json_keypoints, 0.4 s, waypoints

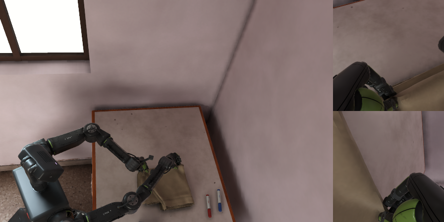R 756 -111 67, 51 -37 -78, 34 92 -21, 1, tips 16 35 125, 21 53 127, 2 49 126, -13 48 121, -28 49 109. L 582 -47 73, 30 -39 -87, -39 -88 26, 0, tips 17 -39 124, 21 -55 127, 6 -54 127, -13 -48 122, -28 -49 110. Base. Camera 48 -704 1673, 43 47 -77, 83 -55 13
{"right": {"points": [694.5, -66.7, 160.5, 752.4, -120.5, 69.6, 759.5, -101.3, 65.1], "thumb": [16.3, 35.2, 124.9], "index": [21.4, 53.2, 126.5], "middle": [1.7, 49.3, 126.1], "ring": [-12.9, 47.6, 121.3], "little": [-28.0, 49.4, 109.1]}, "left": {"points": [545.9, -0.8, 177.5, 577.7, -56.5, 75.6, 585.6, -38.5, 70.3], "thumb": [17.1, -38.7, 124.1], "index": [21.1, -54.6, 126.8], "middle": [5.8, -53.6, 126.8], "ring": [-13.0, -48.4, 122.2], "little": [-27.6, -49.2, 109.5]}, "base": [0.0, 0.0, 0.000]}

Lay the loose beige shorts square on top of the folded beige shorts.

{"right": {"points": [695.7, -66.4, 152.7, 754.1, -115.2, 59.4, 761.0, -96.4, 56.1], "thumb": [20.3, 77.1, 102.8], "index": [18.5, 27.7, 113.8], "middle": [5.0, 37.1, 119.0], "ring": [-12.7, 47.7, 122.0], "little": [-27.9, 50.2, 109.1]}, "left": {"points": [547.0, -4.5, 169.8, 579.6, -50.7, 63.5, 587.1, -32.6, 59.8], "thumb": [21.1, -76.1, 103.9], "index": [18.7, -27.3, 113.8], "middle": [5.1, -40.1, 119.7], "ring": [-12.5, -47.7, 121.6], "little": [-27.6, -50.0, 109.5]}, "base": [0.0, 0.1, 0.000]}
